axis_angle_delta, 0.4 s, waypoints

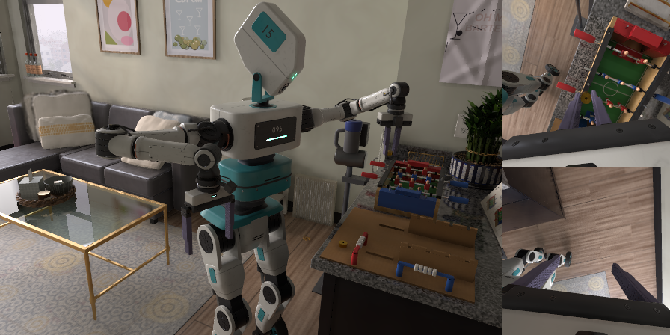R 287 -389 78, 0 0 -100, 0 -100 0, 128. L 306 514 186, 0 0 -100, 62 79 0, 25. Base. Camera 1098 -936 655, -71 62 -34, 65 76 2

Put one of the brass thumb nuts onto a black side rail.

right position: 0.1 0.0 0.0
left position: -0.2 1.3 -1.8; rotation: 0.15 0.14 0.98 1.6; gripper: 0.0
base: 0.0 0.0 0.0
